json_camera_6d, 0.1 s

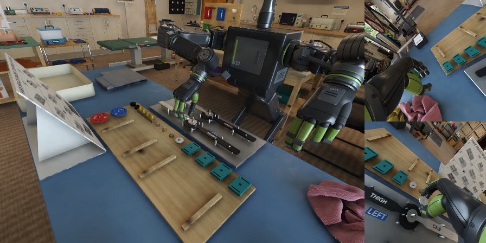R 13 -22 695, -7 85 53, -75 31 -59, 24, tips 15 28 124, 24 66 125, 7 67 125, -10 41 58, -21 41 53. L 269 47 423, -4 84 54, 75 -34 57, 24, tips 15 -27 125, 24 -67 125, 6 -67 125, -10 -40 66, -21 -39 60. Base. Camera 440, 4 -84 -55
{"right": {"position": [0.013, -0.022, 0.695], "rotation": [0.661, 0.437, -0.611, -0.747, 0.306, -0.590], "gripper": 0.024, "thumb": [0.015, 0.028, 0.124], "index": [0.024, 0.066, 0.125], "middle": [0.007, 0.067, 0.125], "ring": [-0.010, 0.041, 0.058], "little": [-0.021, 0.041, 0.053]}, "left": {"position": [0.269, 0.047, 0.423], "rotation": [-0.660, -0.428, 0.617, 0.750, -0.335, 0.570], "gripper": 0.024, "thumb": [0.015, -0.027, 0.125], "index": [0.024, -0.067, 0.125], "middle": [0.006, -0.067, 0.125], "ring": [-0.010, -0.040, 0.066], "little": [-0.021, -0.039, 0.060]}, "base": [0.000, 0.000, 0.000]}

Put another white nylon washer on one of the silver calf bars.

{"right": {"position": [0.039, -0.030, 0.715], "rotation": [0.660, 0.439, -0.609, -0.748, 0.312, -0.586], "gripper": 0.009, "thumb": [0.015, 0.033, 0.122], "index": [0.023, 0.065, 0.124], "middle": [0.006, 0.065, 0.124], "ring": [-0.010, 0.041, 0.058], "little": [-0.021, 0.041, 0.053]}, "left": {"position": [0.269, 0.047, 0.423], "rotation": [-0.660, -0.427, 0.617, 0.750, -0.337, 0.569], "gripper": 0.024, "thumb": [0.015, -0.027, 0.124], "index": [0.024, -0.067, 0.125], "middle": [0.006, -0.067, 0.125], "ring": [-0.010, -0.040, 0.066], "little": [-0.021, -0.039, 0.059]}, "base": [0.000, 0.000, 0.000]}
